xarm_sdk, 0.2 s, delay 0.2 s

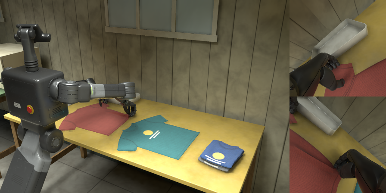R 606 -141 14, 0 0 -100, 100 0 0, 0, tips 14 56 117, 21 54 125, 4 51 123, -12 49 122, -28 51 109. L 669 138 17, 0 0 -100, -100 0 0, 45, tips 15 -17 124, 21 -78 126, 4 -76 125, -12 -77 122, -28 -78 109. Base. Camera -828 -1163 905, 78 48 -39, 52 -86 -2
right.set_servo_cartesian([605.7, -140.5, 14.5, -179.8, 0.0, 90.0])
right.set_gripper_position(0)
right.move_thumb(13.9, 56.0, 117.5)
right.move_index(21.4, 53.9, 125.1)
right.move_middle(3.6, 51.0, 123.3)
right.move_ring(-12.3, 49.0, 121.9)
right.move_little(-28.1, 51.1, 109.4)
left.set_servo_cartesian([668.9, 137.5, 17.1, 179.9, 0.1, -89.9])
left.set_gripper_position(396)
left.move_thumb(14.9, -17.3, 124.3)
left.move_index(21.1, -77.5, 125.7)
left.move_middle(4.0, -76.5, 125.3)
left.move_ring(-12.5, -76.6, 121.7)
left.move_little(-27.9, -78.4, 109.3)
base.move(0.0, 0.0, 0.0)

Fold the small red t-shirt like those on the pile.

right.set_servo_cartesian([605.7, -140.5, 14.2, -179.8, 0.1, 90.0])
right.move_thumb(20.7, 77.0, 102.8)
right.move_index(19.6, 31.4, 113.9)
right.move_middle(4.5, 44.3, 119.3)
right.move_little(-28.0, 51.1, 109.4)
left.set_servo_cartesian([669.1, 136.9, 16.7, 179.9, 0.0, -89.9])
left.set_gripper_position(255)
left.move_thumb(15.0, -24.7, 124.4)
left.move_index(21.0, -67.2, 125.7)
left.move_middle(4.0, -67.7, 125.3)
left.move_ring(-12.5, -67.7, 121.7)
left.move_little(-28.0, -70.6, 109.3)
